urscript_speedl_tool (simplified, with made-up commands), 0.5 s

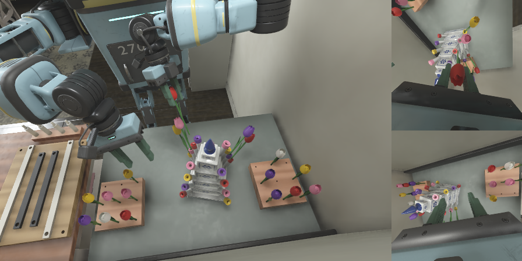R -163 451 196, 30 92 -26, -95 25 -20, 52. L -80 458 404, 28 88 -39, 58 17 80, 27. Base. Camera 853, -3 85 53, 100 3 0

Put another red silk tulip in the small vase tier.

right: speedl(in_tool([0.000, 0.000, 0.000, 0.00, 0.00, 0.00]), a=5)
right: rq_move(134)
left: speedl(in_tool([0.004, -0.002, 0.013, 0.00, 0.00, 0.00]), a=5)
left: rq_move(194)
set_base([0.000, 0.000, 0.000])
